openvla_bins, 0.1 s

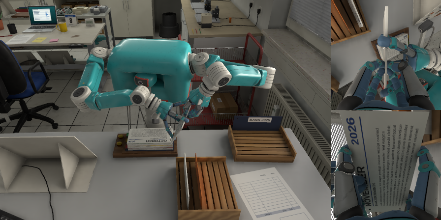R 79 48 1031, 86 51 4, -8 6 99, 126, tips 0 -84 116, 81 0 118, 0 81 118, -85 0 115. L 90 12 998, -46 64 61, -79 2 -61, 5, tips 0 9 123, 9 0 123, 0 -9 122, -8 0 123. Base. Camera 1583, -2 -82 -57

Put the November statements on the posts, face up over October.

128 128 128 128 128 128 255 128 128 128 128 128 127 128 128 128 128 128 128 128 128 128 128 128 128 0 128 131 130 132 127 131 128 124 130 123 127 131 128 128 128
